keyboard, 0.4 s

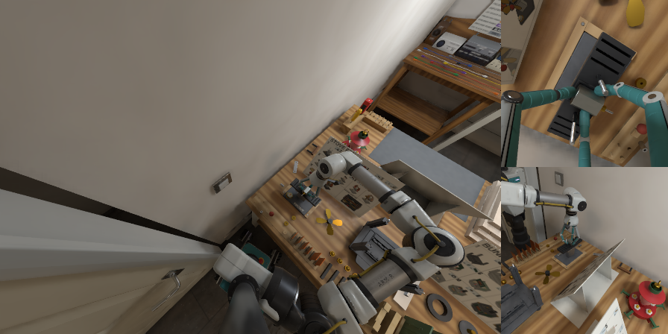R 313 887 322, -4 100 0, -74 -3 -67, 31, tips 0 -20 199, 20 12 199, -20 12 199. Base. Camera 1024, 0 88 47, 100 0 0

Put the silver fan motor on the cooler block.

> z4 thumb 0 -9 1 index 23 7 7 middle -21 7 6
